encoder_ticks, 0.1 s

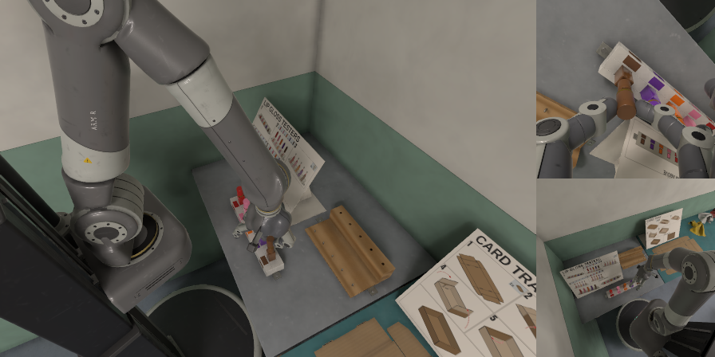R joints 29 13 -8 144 17 28 -174, 341 -165 141, 10 9 -99, -30 95 6, 16, tips 0 -20 175, 30 94 176, 0 19 177, -30 97 176. Torso joints 807. Base. Camera 47 -483 831, 47 51 -72, 71 -70 -3
2383,2199,1958,3682,2241,2362,74,16,0,-20,175,30,94,176,0,19,177,-30,97,176,807,0,0,2048

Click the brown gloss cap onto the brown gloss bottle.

2415,2214,1992,3685,2252,2337,74,1,0,-1,167,30,94,176,0,-11,163,-30,98,176,807,0,0,2048
